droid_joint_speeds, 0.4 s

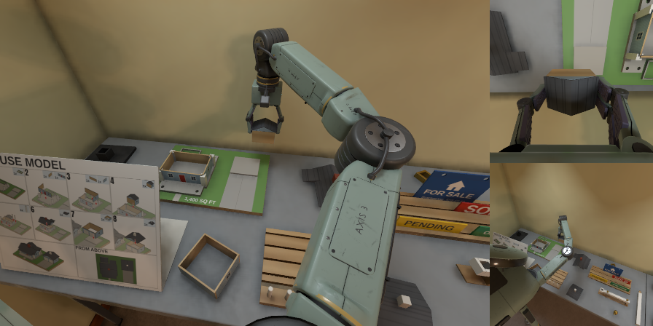R joints 12 104 -80 66 -81 104 -140, 798 229 939, 0 0 -100, -27 96 0, 78. Torso joints 581. Base. Camera 232 36 1318, 67 31 -67, 42 -91 0

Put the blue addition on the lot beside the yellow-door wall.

[0.00, 0.00, 0.00, 0.00, 0.00, 0.00, 0.00, 0.42, 0.000, -0.051, 0.188, -0.001]
